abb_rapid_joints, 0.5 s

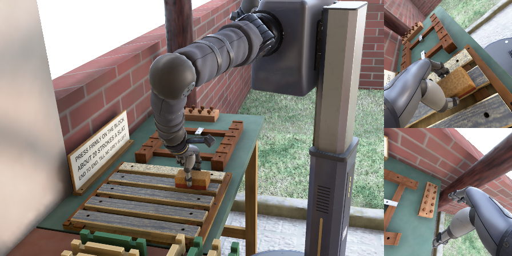R joints 45 70 -36 144 56 -91 61, 407 -252 285, 0 0 -100, 100 0 0, 96, tips 15 -12 123, 21 106 124, 4 106 125, -13 107 122, -28 104 102. L joints 43 92 -100 128 92 -18 -59, 231 281 42, 0 0 -100, -28 96 0, 48, tips 16 -14 124, 23 -77 125, 5 -77 125, -10 -43 56, -22 -42 51. Torso joints 773. Base. Camera -423 1211 691, 52 -76 -39, -83 -55 -5
T_ROB_R: MoveAbsJ [44.9,69.6,-36.0,143.7,56.3,-91.2,61.3], vmax, fine, tool0;
T_ROB_R: g_MoveTo 96.0;
T_ROB_R: Set_thumb [14.9,-12.1,123.1];
T_ROB_R: Set_index [21.1,105.7,124.2];
T_ROB_R: Set_middle [3.9,106.3,125.3];
T_ROB_R: Set_ring [-12.5,106.7,121.6];
T_ROB_R: Set_little [-28.2,104.4,102.2];
T_ROB_L: MoveAbsJ [43.3,91.6,-99.9,128.3,92.0,-17.8,-59.4], vmax, fine, tool0;
T_ROB_L: g_MoveTo 47.7;
T_ROB_L: Set_thumb [16.4,-14.1,124.0];
T_ROB_L: Set_index [23.5,-77.1,125.2];
T_ROB_L: Set_middle [5.2,-76.5,124.8];
T_ROB_L: Set_ring [-9.9,-43.3,55.7];
T_ROB_L: Set_little [-21.8,-42.0,50.8];
Set_torso [772.9];
Set_base [0.0,0.0,0.0];

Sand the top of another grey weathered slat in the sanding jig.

T_ROB_R: MoveAbsJ [44.6,69.0,-36.5,143.3,55.4,-91.3,61.2], vmax, fine, tool0;
T_ROB_L: MoveAbsJ [54.3,70.1,-87.0,88.9,120.8,-43.4,-80.1], vmax, fine, tool0;
T_ROB_L: g_MoveTo 32.4;
T_ROB_L: Set_thumb [18.8,-58.2,109.2];
T_ROB_L: Set_index [21.7,-55.1,120.1];
T_ROB_L: Set_middle [4.9,-55.0,117.7];
T_ROB_L: Set_ring [-10.0,-42.7,55.9];
T_ROB_L: Set_little [-21.4,-41.6,51.2];
Set_torso [775.8];
Set_base [0.1,0.0,0.0];
